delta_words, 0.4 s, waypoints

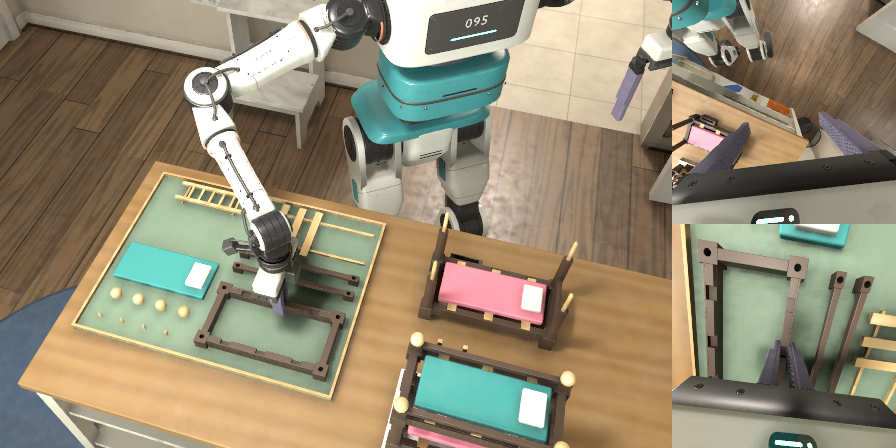R -116 1214 708, 0 100 0, 28 0 96, 14. L 614 901 976, 0 100 0, 95 0 31, 128. Base. Camera 1235, 0 80 60, 100 0 0

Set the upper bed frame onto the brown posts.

R right 19 up 157 away 3 tipaway 0 close 14 B500500500
